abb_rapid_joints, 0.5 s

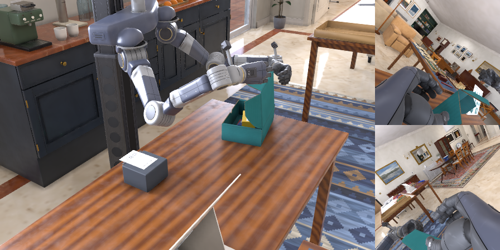R joints 46 66 -28 65 104 -82 20, 588 -245 1096, -9 95 -30, 98 14 13, 33, tips 15 23 124, 21 70 125, 4 71 125, -12 72 122, -27 74 109. L joints 14 58 -19 34 109 -80 -10, 639 55 957, -39 -92 -5, -90 39 -17, 33, tips 15 -23 124, 21 -71 125, 4 -71 125, -13 -72 122, -27 -74 109. Torso joints 462. Base. Camera 745 -1613 1596, -26 84 -48, 96 28 -3
T_ROB_R: MoveAbsJ [45.7,66.5,-28.0,64.9,103.9,-81.6,19.8], vmax, fine, tool0;
T_ROB_R: g_MoveTo 33.0;
T_ROB_R: Set_thumb [15.2,22.7,123.9];
T_ROB_R: Set_index [20.8,70.4,125.0];
T_ROB_R: Set_middle [4.1,71.0,124.9];
T_ROB_R: Set_ring [-12.5,71.5,121.8];
T_ROB_R: Set_little [-27.1,73.7,109.3];
T_ROB_L: MoveAbsJ [14.0,58.5,-18.6,33.6,109.3,-80.4,-9.7], vmax, fine, tool0;
T_ROB_L: g_MoveTo 32.9;
T_ROB_L: Set_thumb [15.0,-23.1,124.5];
T_ROB_L: Set_index [20.8,-70.8,125.2];
T_ROB_L: Set_middle [4.0,-71.2,125.0];
T_ROB_L: Set_ring [-12.7,-71.5,121.9];
T_ROB_L: Set_little [-27.1,-73.6,109.3];
Set_torso [461.7];
Set_base [0.0,0.0,0.0];

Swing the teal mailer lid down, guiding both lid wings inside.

T_ROB_R: MoveAbsJ [41.3,62.4,-23.8,34.0,114.9,-92.6,-5.5], vmax, fine, tool0;
T_ROB_R: g_MoveTo 33.4;
T_ROB_R: Set_thumb [15.3,22.7,123.8];
T_ROB_R: Set_index [20.8,70.6,125.0];
T_ROB_R: Set_middle [4.2,71.4,125.0];
T_ROB_R: Set_ring [-12.5,71.7,121.8];
T_ROB_R: Set_little [-27.2,73.7,109.3];
T_ROB_L: MoveAbsJ [14.4,57.9,-18.6,34.9,109.1,-79.8,-9.0], vmax, fine, tool0;
T_ROB_L: g_MoveTo 33.3;
T_ROB_L: Set_thumb [15.2,-22.7,124.5];
T_ROB_L: Set_index [20.8,-70.5,125.6];
T_ROB_L: Set_middle [4.1,-71.4,125.3];
T_ROB_L: Set_ring [-12.7,-71.5,122.0];
T_ROB_L: Set_little [-27.1,-73.5,109.4];
Set_base [0.0,-0.1,0.0];
